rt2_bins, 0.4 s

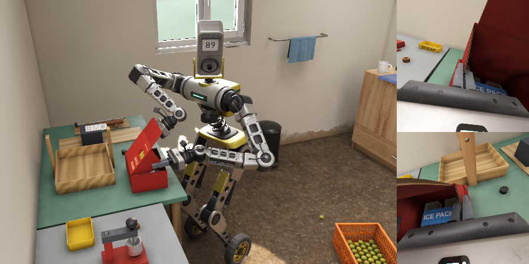R 435 -37 139, 77 -37 -51, -44 -90 -2, 2. L 521 149 117, 92 -38 -6, -38 -92 3, 2. Base. Camera 1307 1242 909, -62 -65 -43, -72 70 -1

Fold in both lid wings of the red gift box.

0 127 127 127 128 125 128 248 127 128 127 127 126 127 248 128 128 128
